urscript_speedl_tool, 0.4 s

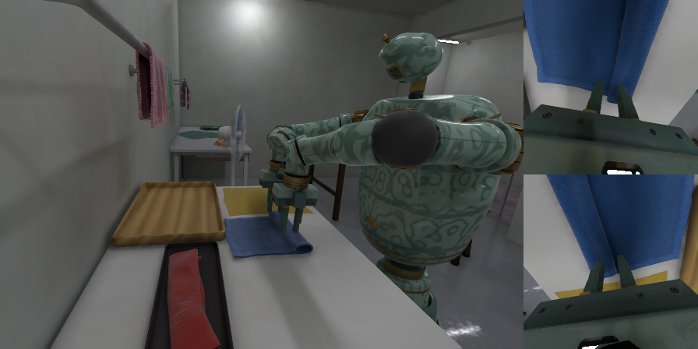R 60 329 816, -5 100 -3, -97 -6 -22, 25. L 94 330 686, -5 100 0, 97 5 24, 25. Base. Camera 386, 1 26 97, 100 -6 0

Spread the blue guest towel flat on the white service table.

speedl(in_tool([0.001, -0.045, -0.012, -0.03, -0.01, 0.00]), a=5) # right
rq_move(198) # right
speedl(in_tool([0.000, 0.048, -0.012, 0.05, -0.01, 0.00]), a=5) # left
rq_move(198) # left
set_base([0.000, 0.000, 0.000])
